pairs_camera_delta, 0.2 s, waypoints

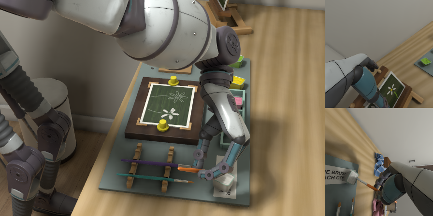R 86 125 913, -50 85 16, 63 49 -60, 4, tips 22 44 153, 34 68 155, 9 68 154. L 237 -469 1474, 1 78 63, -96 -18 23, 119, tips 21 13 152, 30 -130 154, 6 -130 154. Camera 781, -1 -78 -63

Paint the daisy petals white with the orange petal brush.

R: position x=+0 y=+12 z=+9 rotation rx=-0.8 ry=-0.4 rz=+0.1 grip=-4 thumb thumb_x=+2 thumb_y=+16 thumb_z=-5 index index_x=-2 index_y=-8 index_z=-3 middle middle_x=-1 middle_y=-8 middle_z=-3 | L: position x=+1 y=+0 z=+0
